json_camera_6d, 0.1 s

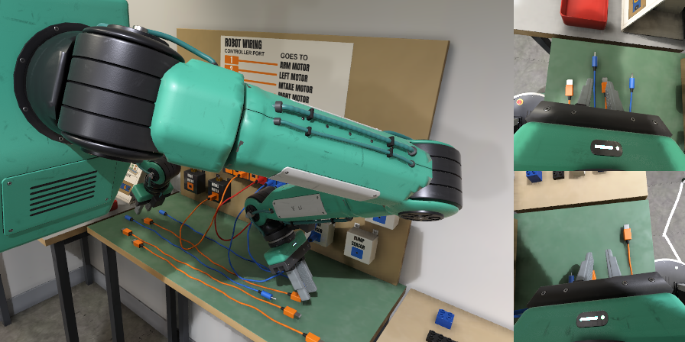R 112 263 819, 45 90 0, -54 26 -80, 24. L -352 116 1152, -47 59 65, 68 -22 69, 25. Base. Camera 1385, 5 -94 -35
{"right": {"position": [0.112, 0.263, 0.819], "rotation": [0.718, -0.360, -0.596, -0.535, 0.263, -0.803], "gripper": 0.024}, "left": {"position": [-0.352, 0.116, 1.152], "rotation": [-0.558, -0.774, 0.300, 0.684, -0.224, 0.694], "gripper": 0.025}, "base": [0.000, 0.000, 0.000]}

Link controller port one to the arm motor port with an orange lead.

{"right": {"position": [0.108, 0.266, 0.847], "rotation": [0.682, -0.343, -0.646, -0.600, 0.244, -0.762], "gripper": 0.024}, "left": {"position": [-0.344, 0.122, 1.171], "rotation": [-0.604, -0.755, 0.255, 0.626, -0.251, 0.739], "gripper": 0.025}, "base": [0.000, 0.000, 0.000]}
